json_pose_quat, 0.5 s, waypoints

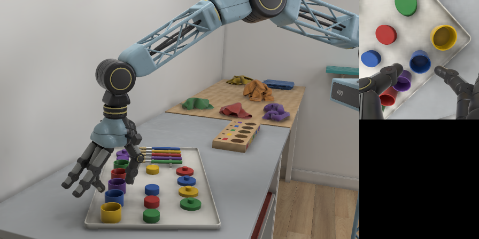R 938 178 75, 0 0 -100, 87 50 0, 62, tips 0 -44 176, 30 121 160, 0 41 178, -30 121 160. Base. Camera 962 1182 510, -18 -95 -25, -98 18 4
{"arm": {"position": [0.938, 0.178, 0.075], "rotation": [0.001, 0.502, 0.865, 0.001], "gripper": 0.062, "thumb": [0.000, -0.044, 0.176], "index": [0.030, 0.121, 0.160], "middle": [0.000, 0.041, 0.178], "ring": [-0.030, 0.121, 0.160]}, "base": [0.000, 0.000, 0.000]}

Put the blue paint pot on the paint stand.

{"arm": {"position": [0.939, 0.179, 0.045], "gripper": 0.043, "thumb": [0.000, -0.034, 0.176], "index": [0.030, 0.125, 0.156], "middle": [0.000, 0.030, 0.178], "ring": [-0.030, 0.125, 0.156]}}
